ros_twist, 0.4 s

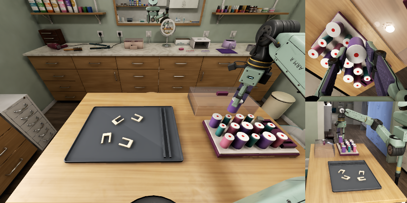R 640 -350 164, -1 1 -100, 73 -69 -1, 38. Base. Camera 242 1 474, 78 1 -63, 1 -100 0

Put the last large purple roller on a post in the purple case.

twist: {linear: {x: -0.034, y: -0.255, z: -0.004}, angular: {x: 0.00, y: 0.00, z: 0.00}}
gripper: {position: 0.028}
cmd_vel: {linear: {x: 0.000, y: 0.000}, angular: {z: 0.000}}
